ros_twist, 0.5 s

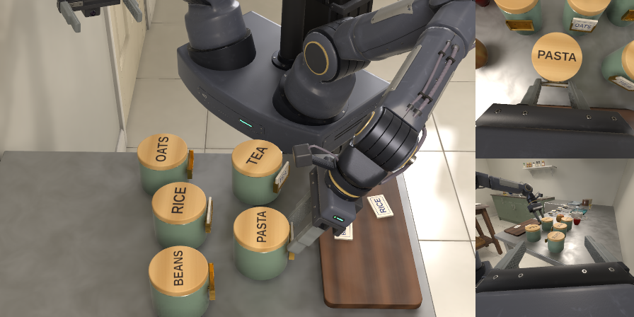R 411 -76 202, 28 95 -11, 96 -27 10, 110. L 459 455 70, 35 -37 -86, -72 -69 0, 49. Camera 1056 937 903, -52 -53 -67, -72 70 0

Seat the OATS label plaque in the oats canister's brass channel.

right_twist: {linear: {x: 0.000, y: 0.000, z: 0.000}, angular: {x: 0.00, y: 0.00, z: 0.00}}
right_gripper: {position: 0.110}
left_twist: {linear: {x: 0.000, y: 0.001, z: 0.012}, angular: {x: 0.00, y: 0.00, z: 0.00}}
left_gripper: {position: 0.064}
